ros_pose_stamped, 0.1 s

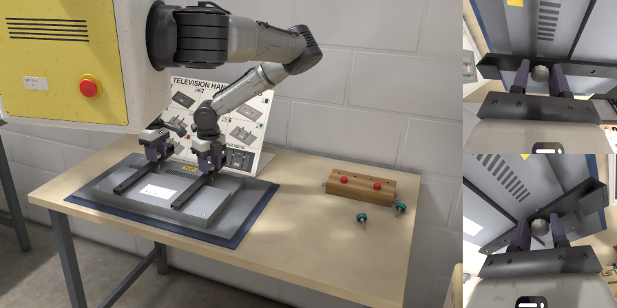R 390 -132 891, 1 1 -100, 80 -61 0, 36. L 429 63 890, 0 0 -100, -96 28 0, 36. Base. Camera -749 -486 1531, 87 22 -45, 24 -97 -1
right_pose: {position: {x: 0.3899, y: -0.1324, z: 0.8906}, orientation: {x: -0.896, y: -0.444, z: -0.004, w: 0.001}}
right_gripper: {position: 0.0365}
left_pose: {position: {x: 0.4293, y: 0.0627, z: 0.8902}, orientation: {x: 0.601, y: -0.799, z: -0.001, w: 0.001}}
left_gripper: {position: 0.0365}
base: {forward: 0.0000, left: 0.0000, turn_left: 0.000}

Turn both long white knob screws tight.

right_pose: {position: {x: 0.3895, y: -0.1324, z: 0.8909}, orientation: {x: -0.895, y: -0.446, z: -0.003, w: 0.000}}
right_gripper: {position: 0.0005}
left_pose: {position: {x: 0.4292, y: 0.0626, z: 0.8902}, orientation: {x: 0.600, y: -0.800, z: 0.000, w: 0.001}}
left_gripper: {position: 0.0005}
base: {forward: 0.0000, left: -0.0002, turn_left: 0.000}
